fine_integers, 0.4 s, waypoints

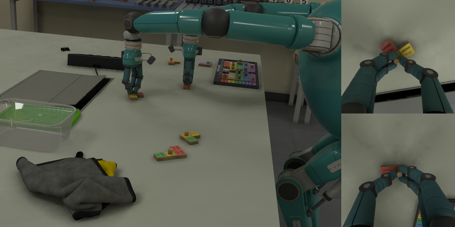R 543 155 29, -1 0 -100, 33 -94 0, 2, tips 0 -11 146, 12 9 147, -12 9 147. L 662 388 29, -1 1 -100, 1 100 1, 3, tips 0 11 145, 12 -8 147, -12 -10 146. Base. Camera -70 1749 539, 36 -86 -36, -91 -41 7
54311,15474,2922,30962,5219,-84,195,0,-1051,14615,1151,853,14744,-1151,854,14748,66235,38775,2939,-157,-31355,-123,267,0,1077,14546,1152,-833,14670,-1151,-966,14639,0,0,0

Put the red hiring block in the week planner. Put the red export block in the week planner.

54329,15456,3018,30965,5218,-89,0,0,-836,14493,1152,715,14612,-1151,718,14615,65506,37238,6320,-2570,-31313,-63,1,0,907,14493,1151,-717,14616,-1151,-910,14667,3,18,2
